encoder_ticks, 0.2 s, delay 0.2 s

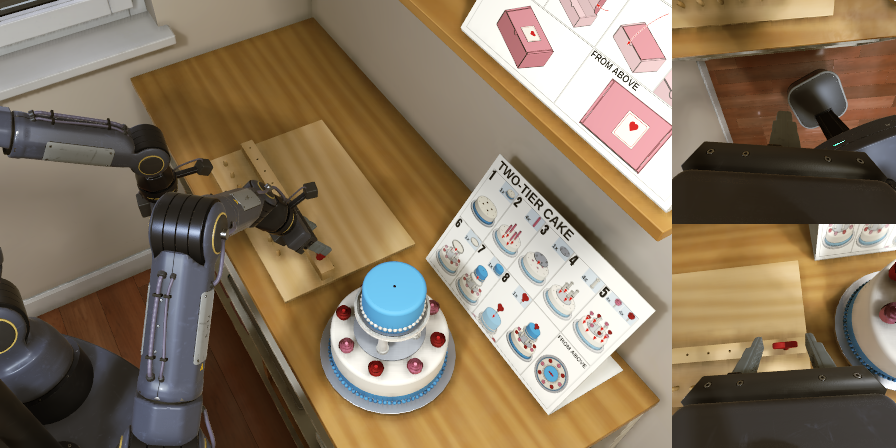R joints -38 58 -22 85 -51 35 91, 610 -56 111, 51 -25 -82, -44 -90 0, 60. L joints -19 20 0 109 -22 60 -2, 402 130 212, 1 0 -100, -57 -82 0, 0. Torso joints 588. Base. Camera -48 -605 1238, 49 37 -78, 59 -81 -1
1611,2711,1796,3018,1473,2441,3082,60,1828,2274,2052,3285,1797,2728,2021,0,588,0,0,2048

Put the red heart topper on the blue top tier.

1615,2749,1782,3012,1465,2410,3106,60,1828,2274,2052,3285,1797,2728,2021,0,588,0,0,2048
